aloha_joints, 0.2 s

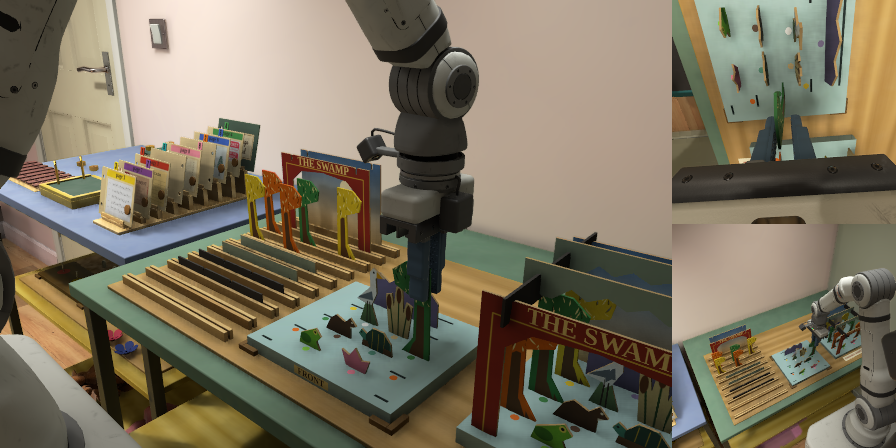R joints 10 24 118 0 37 -102, 509 -76 122, 1 0 -100, 100 3 1, 16. Torso joints 475. Base. Camera 21 -421 411, 67 66 -34, 70 -71 -1
[0.169, 0.417, 2.065, 0.002, 0.651, -1.774, 0.14, 0.475, 0.000, 0.000, 0.000]

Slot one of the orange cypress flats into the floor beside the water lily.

[0.160, 0.341, 2.035, 0.002, 0.758, -1.765, 0.14, 0.475, 0.000, 0.000, 0.000]
